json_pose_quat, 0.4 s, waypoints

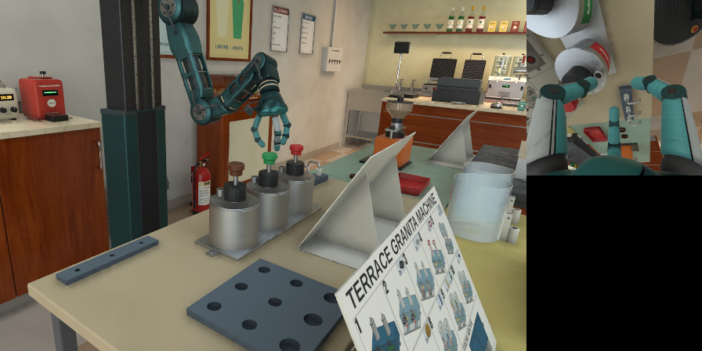R 464 -56 1000, 10 10 -99, -55 83 3, 58, tips 0 -37 152, 32 19 152, -32 19 152. Base. Camera 855 -1142 1246, -35 89 -29, 93 38 5
{"arm": {"position": [0.464, -0.056, 1.000], "rotation": [0.060, -0.287, 0.955, 0.034], "gripper": 0.058, "thumb": [0.000, -0.037, 0.152], "index": [0.032, 0.019, 0.152], "middle": [-0.032, 0.019, 0.152]}, "base": [0.000, 0.000, 0.000]}

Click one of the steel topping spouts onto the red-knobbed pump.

{"arm": {"position": [0.491, 0.094, 0.931], "rotation": [0.116, -0.243, 0.961, 0.060], "index": [0.033, 0.018, 0.152]}}
